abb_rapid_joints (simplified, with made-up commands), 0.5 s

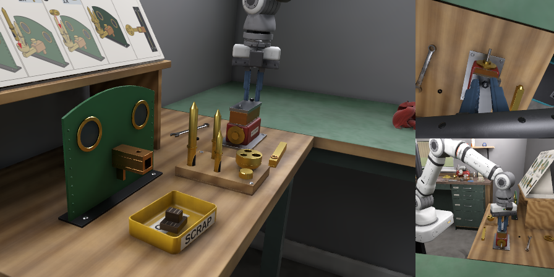R joints 12 32 87 0 61 -130, 635 -116 928, 0 1 -100, -88 -47 0, 16. Torso joints 406. Camera 205 720 1132, 52 -79 -33, -82 -57 6
MoveAbsJ [11.6,32.0,86.7,0.4,61.5,-130.0], v10, fine, tool0;
g_MoveTo 16.0;
Set_torso [406.4];

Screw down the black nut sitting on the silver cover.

MoveAbsJ [11.6,32.1,86.7,0.3,61.5,-122.9], v10, fine, tool0;
g_MoveTo 0.2;
